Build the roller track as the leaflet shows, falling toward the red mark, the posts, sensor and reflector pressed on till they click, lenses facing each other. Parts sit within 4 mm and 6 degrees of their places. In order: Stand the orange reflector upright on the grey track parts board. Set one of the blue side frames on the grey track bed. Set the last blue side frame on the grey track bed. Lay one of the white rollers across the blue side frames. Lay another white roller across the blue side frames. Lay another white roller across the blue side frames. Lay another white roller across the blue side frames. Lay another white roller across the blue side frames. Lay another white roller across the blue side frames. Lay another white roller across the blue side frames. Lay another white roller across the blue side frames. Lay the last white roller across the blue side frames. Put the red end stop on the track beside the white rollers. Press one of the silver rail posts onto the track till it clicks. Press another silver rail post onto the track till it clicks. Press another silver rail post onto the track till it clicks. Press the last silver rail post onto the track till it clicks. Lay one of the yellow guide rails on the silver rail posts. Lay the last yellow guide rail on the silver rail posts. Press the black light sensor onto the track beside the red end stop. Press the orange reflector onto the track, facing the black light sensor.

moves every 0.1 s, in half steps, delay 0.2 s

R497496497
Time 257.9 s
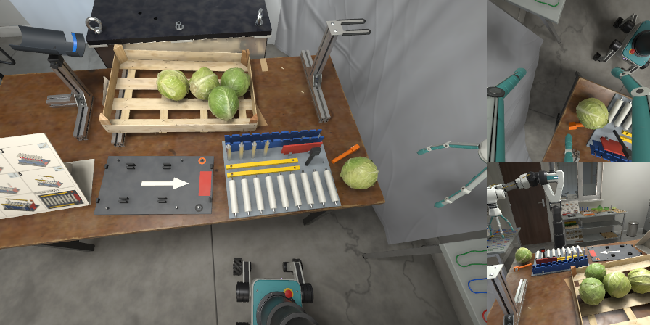C565 R654656312500600500400500501175t500404700i583548700m417548700e688577227

hold
R497496500500504500500
R493492504500510500500
R489488508501520501500
R484484513500528503500e498494513
R481480515500536503500e497494517
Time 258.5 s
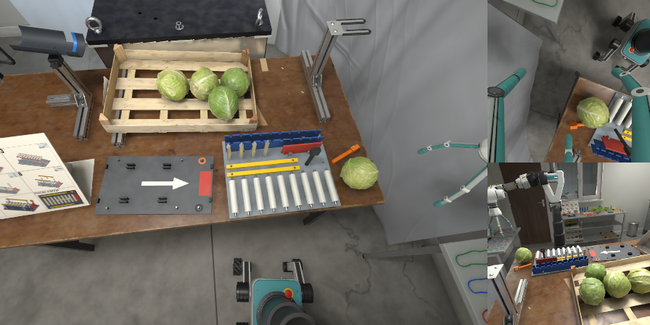C565 R654655313500600500400500505175t500404700i583548700m417548700e688577227

R479474521499544504500e495492524
R476470524499550504500e493494530
R473464527497558503500e493494530
R470458529497564503500e491490534
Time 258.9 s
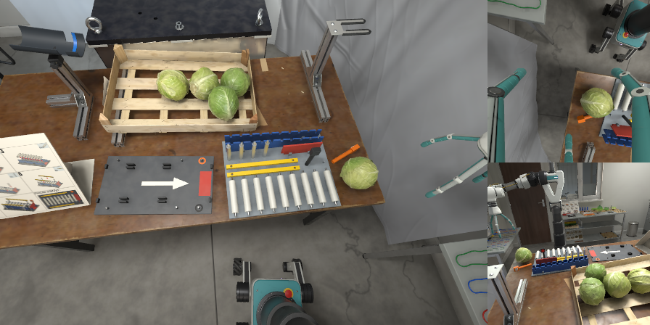C565 R651652316498600500404498527175t500404700i583548700m417548700e688577230

R469452531497568503500e491486537
R466448534497572503500e491482537
R466442534497576503500e488478542
R466438534496580501500e488472542
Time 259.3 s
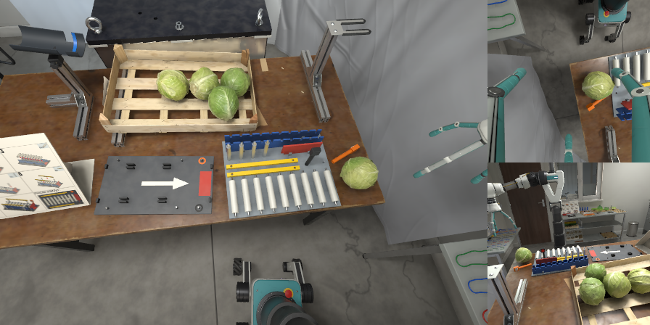C565 R646645321496600499420497560175t500404700i583548700m417548700e686575236

R466432534496582501500e487470544
R467428532494582500500e487468541
R467426529494582500500e485462542
R471424528496582499500e485458539
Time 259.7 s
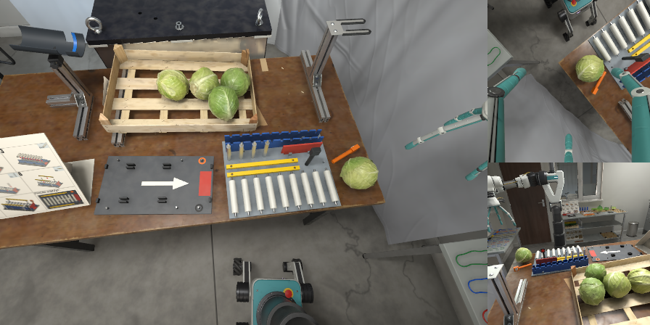C565 R640635327494600499457498590175t500404700i583548700m417548700e684571244

R471422525497580497500e485456537
R474422522496578496500e485452534
R476424518497576497500e485454531
R479426515499572496500e487452527
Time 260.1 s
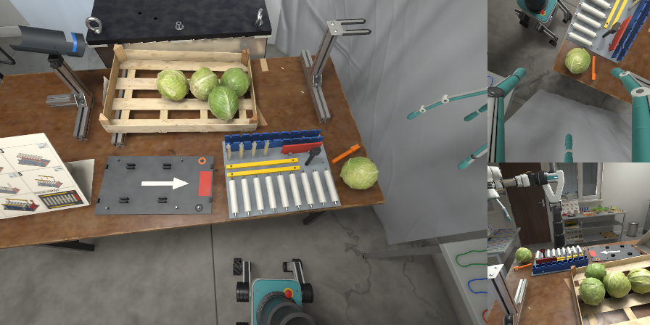C565 R636623332495600499503501600175t500404700i583548700m417548700e681564251

R484430513499566496500e488456522
R487434510500560494500e487456518
R487440507499552496500e491462511
R489448506500546497500e491468511
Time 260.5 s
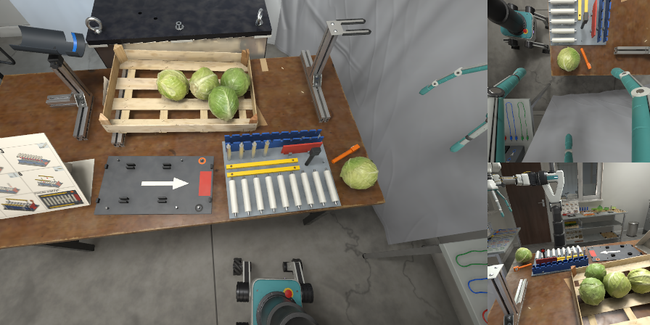C565 R633609336497600499547502588175t500404700i583548700m417548700e678554257

R491454503500538497500e494470506
R493464501500530497500e494474506
R494474500500522497500
R496484499
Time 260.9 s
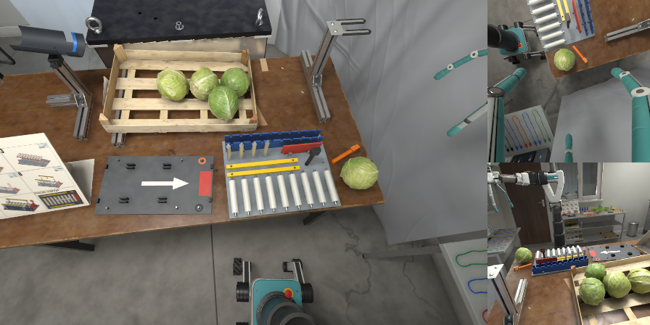C565 R632602337499600500567501574175t500404700i583548700m417548700e677548259

R496490499501506499500
hold
hold
hold
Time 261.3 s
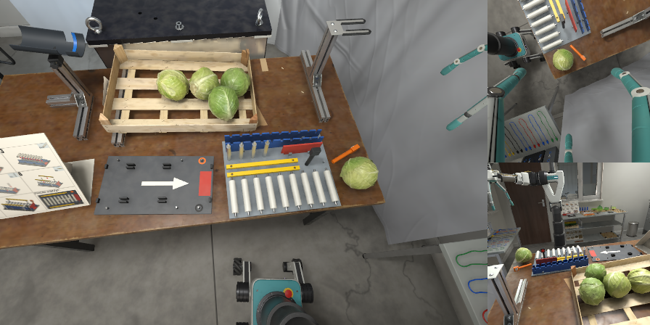C565 R632600337500600500571500570175t500404700i583548700m417548700e676547259

hold
hold
hold
R494496494
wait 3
R497496497
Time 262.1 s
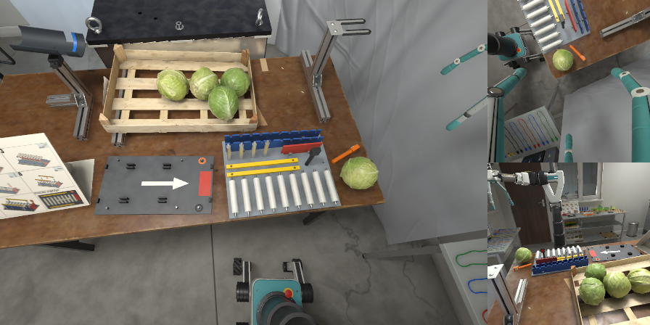C565 R631600337500600500571500570175t500404700i583548700m417548700e676547259

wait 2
R497498497
R497506497e500522503
R497516497e500540503
R497530497e500556503
R497540497e500568503
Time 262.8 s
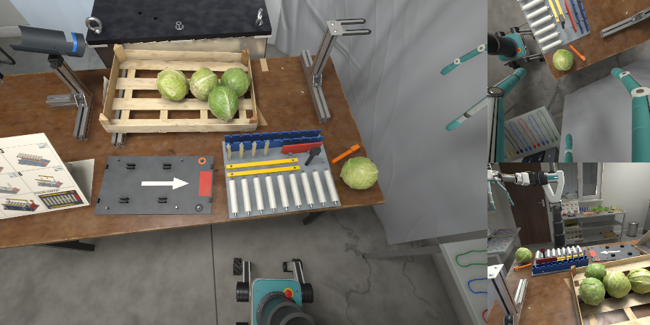C565 R631601337500600500571500570175t500404700i583548700m417548700e676550259

R497550497e499578504
R497558497e500586506
R499568499e499588504
R499570499e501586504
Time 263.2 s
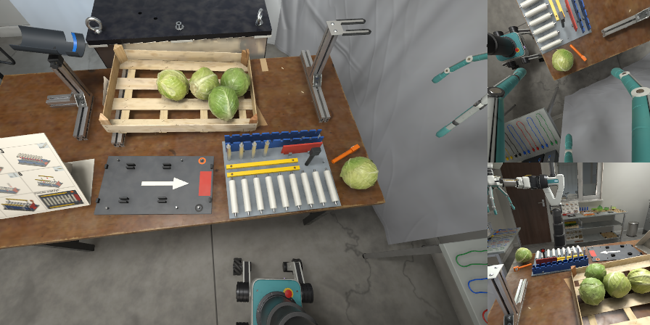C565 R631608337500600500571500570175t500404700i583548700m417548700e676558260

R499568499e501580501
R497558497e501574501
R497554497e500570506
R497552497e500570506
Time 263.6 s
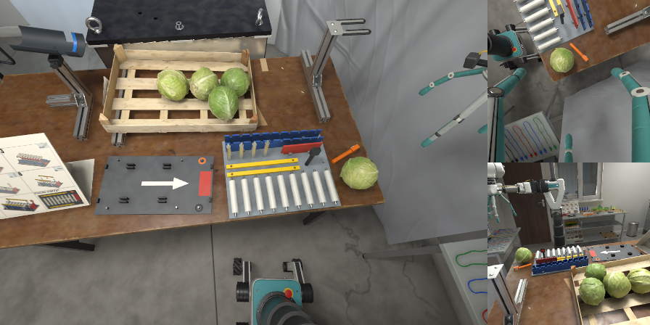C565 R631621337500600500571500570175t500404700i583548700m417548700e676576261

R497556497e500572506
R497556497e501570504
R497556497e501570504
R499550499500500500500e501566504
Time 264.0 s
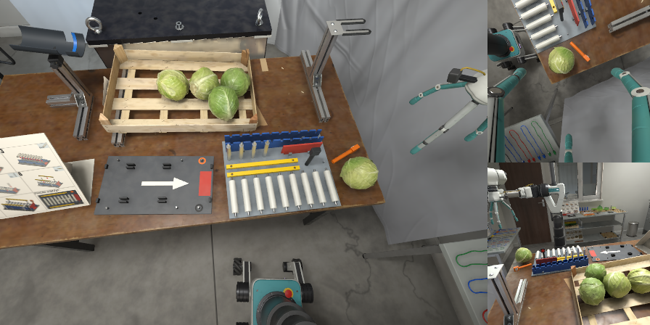C565 R631631337500600500571500570175t500404700i583548700m417548700e676588262

R499548499e501562504
R497546500e501558504
R497542497e503554506
R497546497e503560506
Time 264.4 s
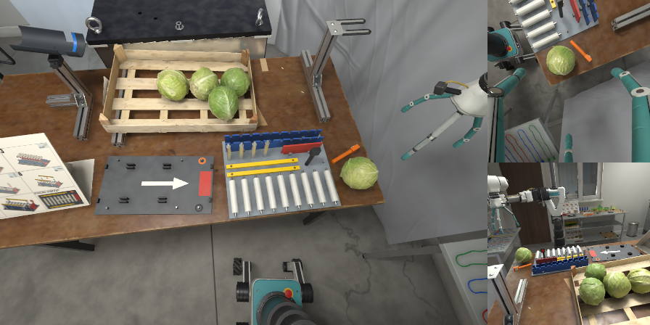C565 R631639337500600500571500570175t500404700i583548700m417548700e676596263

R497548497e503564506
R499548499e501562507
R499542499e503556506
R497542497e504556507
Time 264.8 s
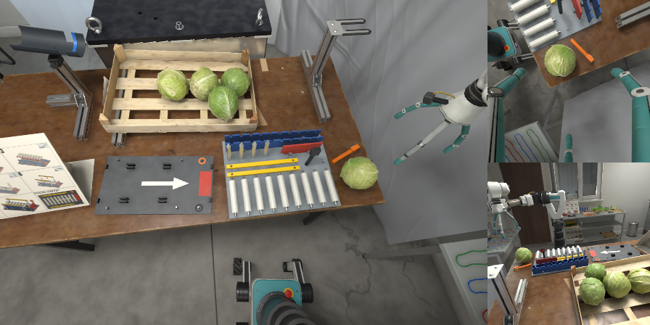C565 R631648337500600500571500570175t500404700i583548700m417548700e676606264

R497546497e503564509
R497548497e503566509
R497544497e503564509
R497534497e504556510
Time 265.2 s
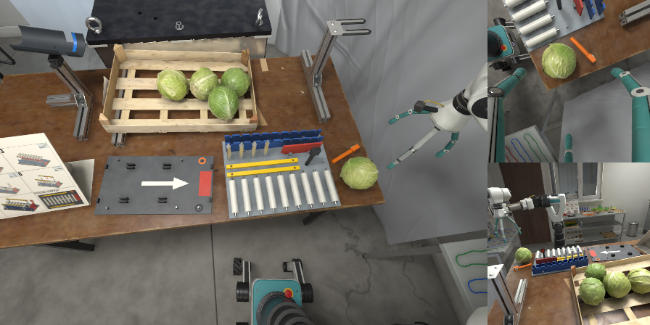C565 R631656337500600500571500570175t500404700i583548700m417548700e677616265

R497522497e504544510
hold
R497500497
hold
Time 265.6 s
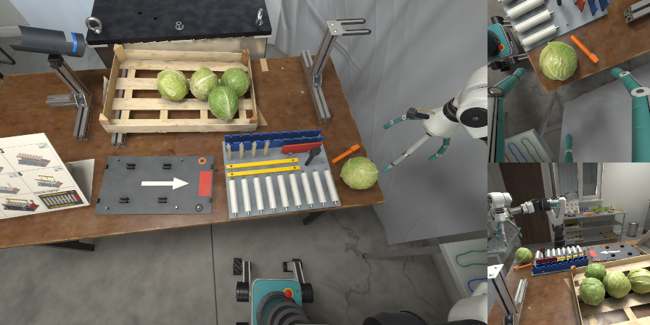C565 R631662337500600500571500570175t500404700i583548700m417548700e677626267

hold
hold
hold
hold
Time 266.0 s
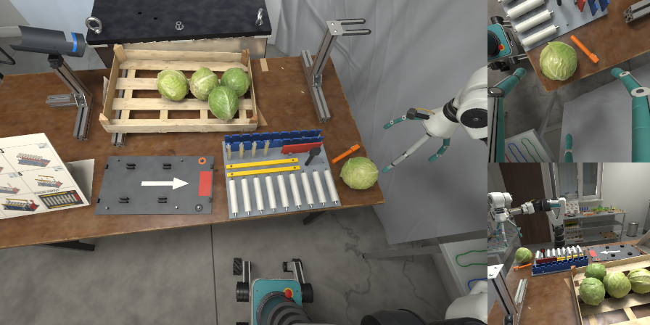C565 R631662337500600500571500570175t500404700i583548700m417548700e677627267

R484504515494504506500t500504500i497498500m503498500e491494514
R471508531490506510500t500509500i492495500m508495500e480484531
R463514542486508514500t500512500i490494500m510494500e476482535
R461518543487508515500t500511500i490495500m510495500e474480536
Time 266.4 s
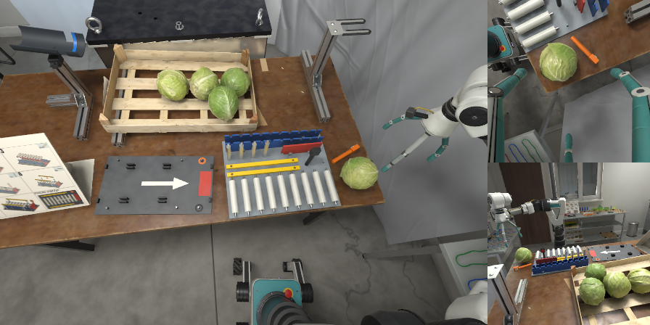C565 R630662338498600498572503569173t500407700i581546700m419546700e677627267

R464520541487508515500t500511500i490495500m510495500e476482532
R468522536487510515500t500511500i491495500m509495500e478482529
R471524534487510515500t500511500i491494500m509494500e480482525
R474526531488508517500t500511500i491494500m509494500e480486525
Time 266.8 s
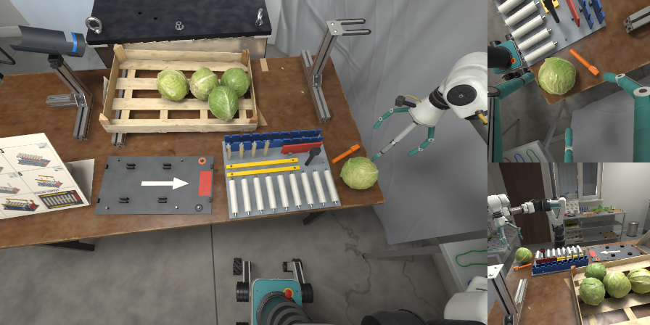C565 R623666346488599489575516564137t500425700i565538700m435538700e671622275

R476526529490508515500t500511500i490494500m510494500e480494522
R478528527490508515500t500511500i490495500m510495500
R479530524491508514500t500511500i490495500m510495500
R481534521491508514500t500511500i490494500m510494500
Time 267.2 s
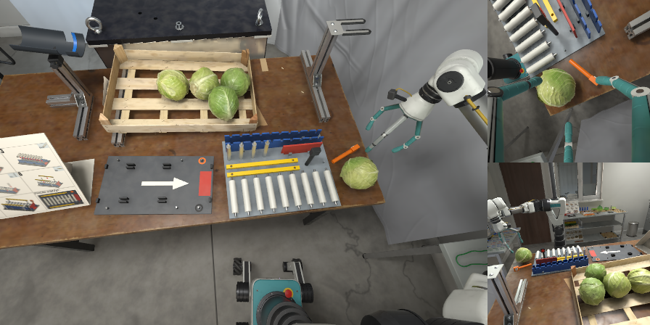C565 R618670350479596483576527560112t500438700i554531700m446531700e669620279

R483534517491508514500t500511500i490494500m510494500
R484534515490506513500t500512500i490494500m510494500
R486534514490506513500t500512500i490494500m510494500
R487536513491506514500t500512500i489494500m510494500
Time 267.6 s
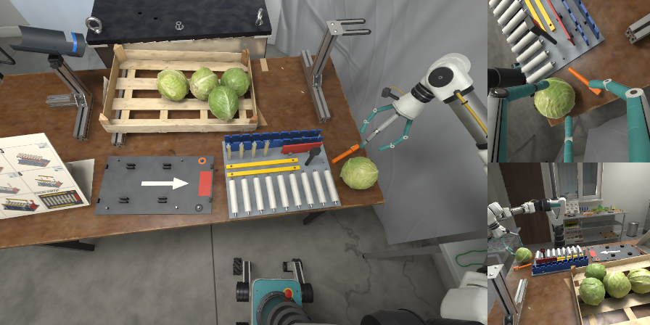C565 R615677354469593478576538553078t500455700i540523700m460523700e665624283

R491536511493508513500t500512500i489494500m511494500
R491536508493506513500t500513500i489494500m511494500
R491536508494506511500t500512500i489494500m511494500
R493536507494506511500t500506500i495497500m505497500
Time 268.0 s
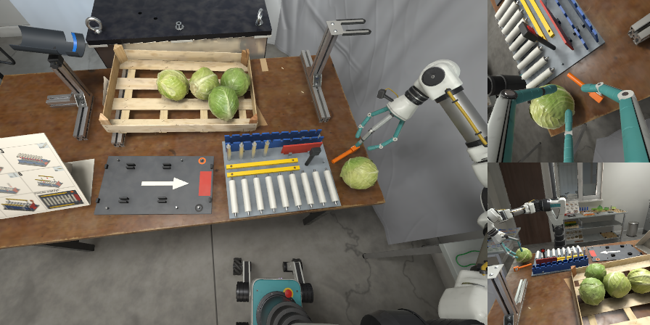C565 R613682356462589475574545549050t500470700i528516700m472516700e663626284

R494534506494506511500t500503500i495497500m505497500
R496534504493506510500t500506498i493496498m507496498
R494536503494504508500t500501500i498499500m502499500
R494534503496504507500
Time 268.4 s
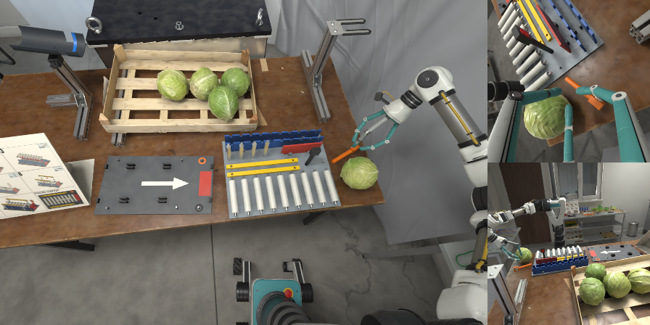C565 R611688357455585473572553545030t500479700i519511700m481511700e661630286

R496534501497502506500m498501501
R497530500t500499500i501500500
R497530500
R496528499
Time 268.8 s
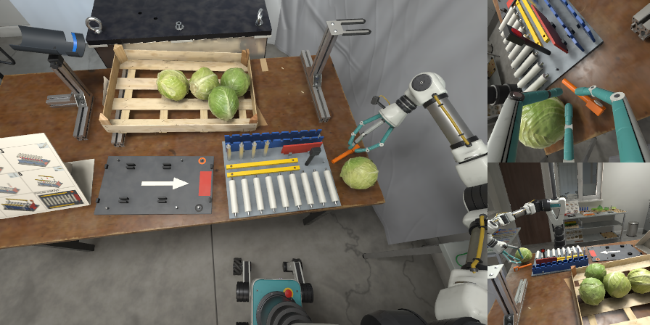C565 R611694358451582471571557542027t500480700i517510700m482510700e659633287

R496528499
R497524497
R499516499
hold
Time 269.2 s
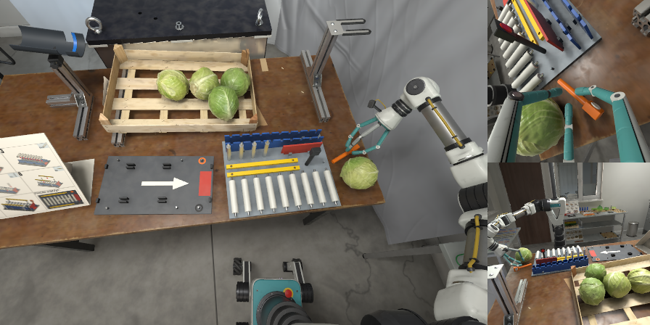C565 R610700358451582471571557542028t500480700i518510700m482510700e658636287

hold
hold
R499498496
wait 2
R497514497e494502506
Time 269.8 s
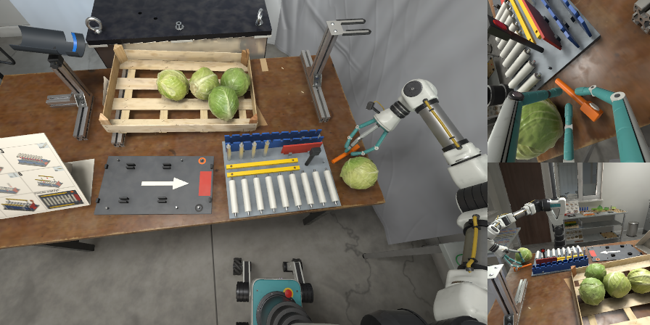C565 R611702358451582471571557542028t500480700i518510700m482510700e657637287

R497528497499500501500e489508506
R499536496
R499532496500498503500
R500520497
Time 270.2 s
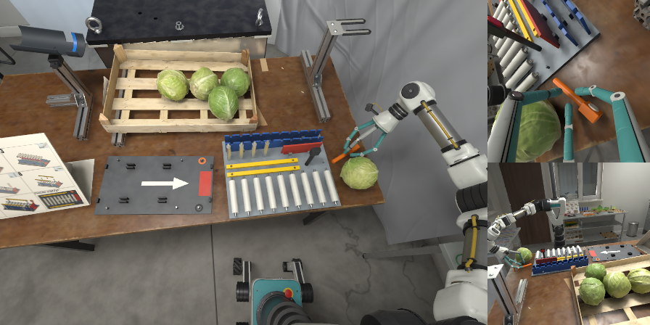C565 R610705358450582471571558541028t500480700i518510700m482510700e657637287

hold
R497502497
Rt500503500i497499500m503498500
R497498497t500505500i495498500m505497500
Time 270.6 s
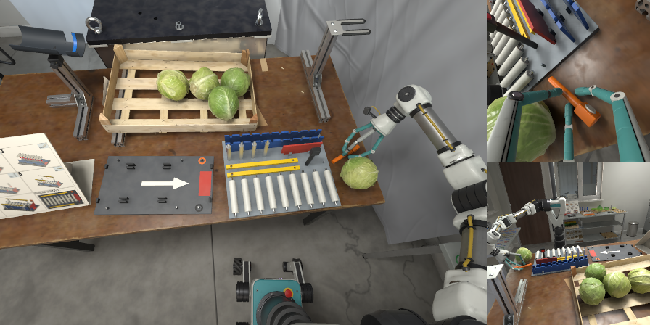C565 R611708358450581470570558542028t500480700i518510700m482510700e656639288

Rt500505500i496497500m505497500
Rt500505500i496497500m505497500
Rt500501500i495497500m505497500
Rt500502499i498499499m503498499
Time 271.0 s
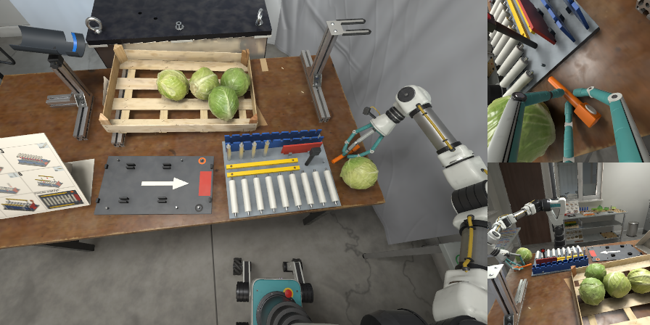C565 R611708358450581470570558542017t500485700i513507700m487507701e656639288

Rt500506498i493496497m508496497
Rt500508497i491495496m510495496
R497494497i490495496
R497482497
R499468499m510495496
R497454497501500496500
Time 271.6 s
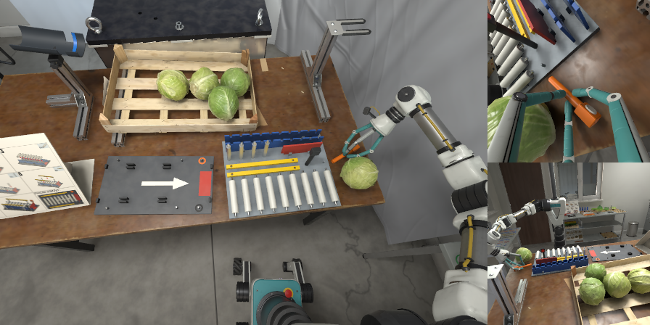C565 R610708358450581470570558542014t500487698i513507699m488507700e656639288

R497450497504500493500t500503500
R496450496509500486500
R494454494512500480500
R494458494514500475500i490497497m511497496
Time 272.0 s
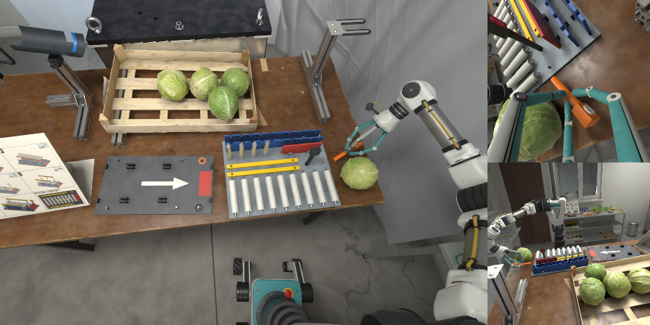C565 R610702358452583471571556543013t500488699i513506699m488506700e657637287

R494458494514500475500
R493460496514500475500
R493460496514500475500i490498497m510498497
R493460496516500473500e510470496
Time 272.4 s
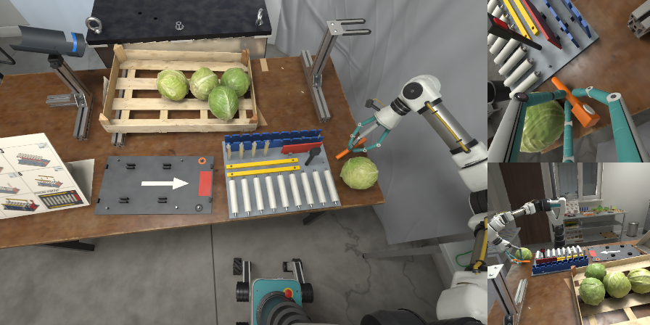C565 R611695358464591478578542547013t500488699i513506699m489506699e661633285

R492460494516500473500
R492460494514500475500
R493462493514500475500t500502499
R493464493514500475500
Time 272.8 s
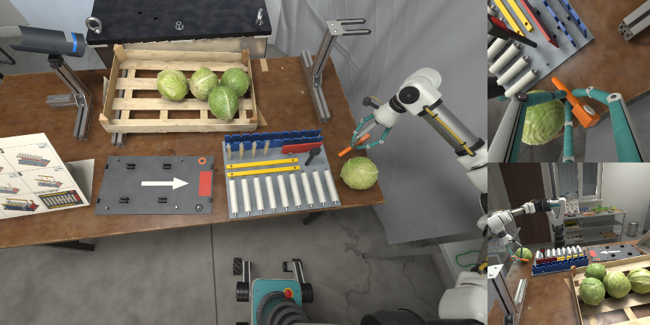C565 R611689358479597487583525550013t500489699i513507699m489507700e663628283

R493462496516500476500m511498496
R493466496514500478500
R494472497512500480500
R496480496507500487500i489498496
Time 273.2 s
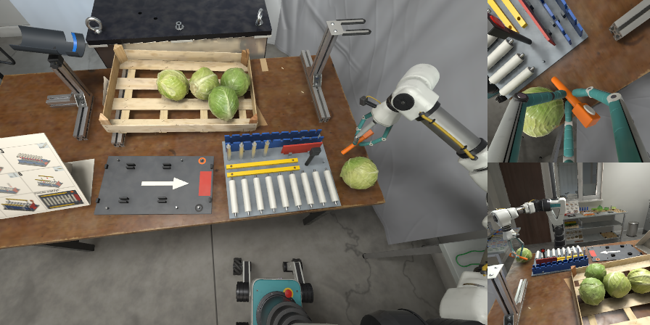C565 R611684358493600496586508551013t500489698i513507699m489507700e664624283

Rt500501500
hold
hold
hold
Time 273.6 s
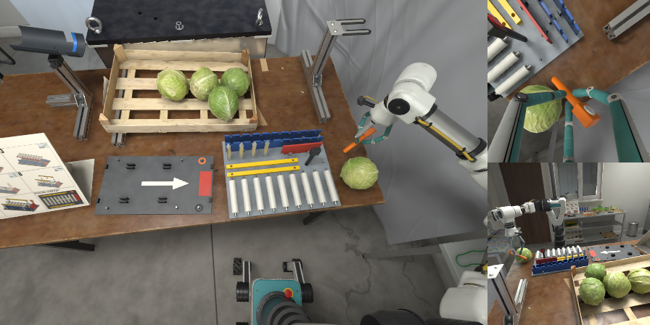C565 R611681358500600500586500551013t500488699i513507699m489507699e664623284

R497478497501492499500
R497460497501484496500
R494448497503474494500
R494446497504468493500
R494444497506462492500
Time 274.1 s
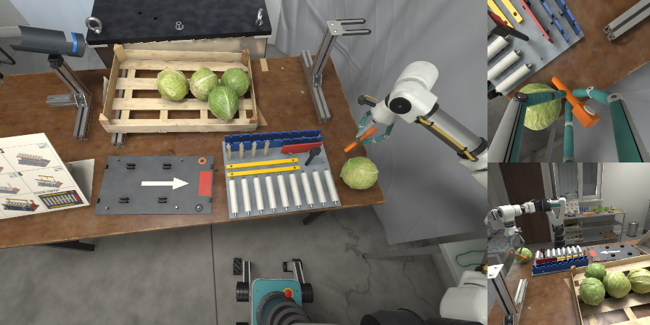C565 R611679358501600500584499554013t500488699i513507699m489507699e663622284

R496442496509458492500
R494440494509454492500
R493440493509454492500e504470496
R493440496509454492500e509456489
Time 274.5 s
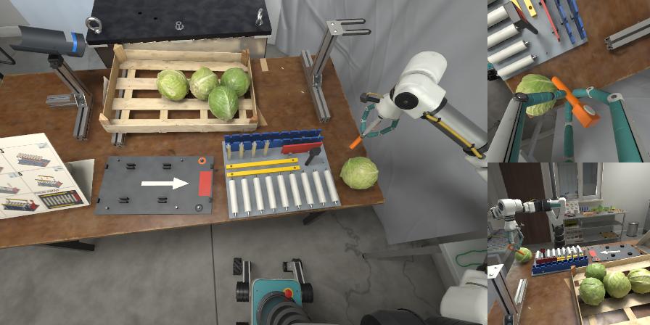C565 R611669358505600504570494571013t500488699i513507699m489507699e663618285

R493440493509454494500t500501500e511456486
R493440493509454494500e513460482
R494442491509454494500e510476487
R490442493510454496500e510484487
